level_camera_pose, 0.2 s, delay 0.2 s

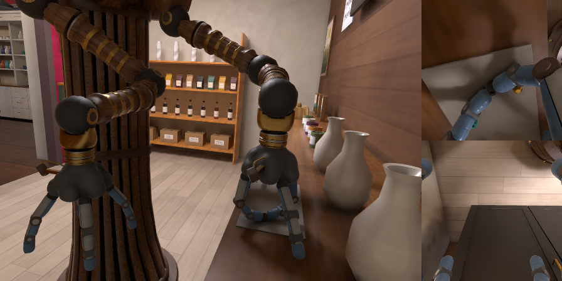R -281 372 550, 0 100 0, 87 0 49, 195, tips 0 -110 179, 109 0 179, 0 109 179, -109 0 179. L 143 316 553, 0 100 0, -97 0 -25, 11, tips 0 16 162, 138 0 163, 0 -15 162, -138 0 163. Base. Camera 1273, 1 23 97, 100 -5 0
R430593387500600500587500549195t500500500i500500500m500500500r500500500 L536579388500600500403500475011t500500500i500500500m500500500r500500500 B500500500

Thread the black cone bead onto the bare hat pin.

L536572389500600500403500474000t500496498i487500508m500504497r513500509
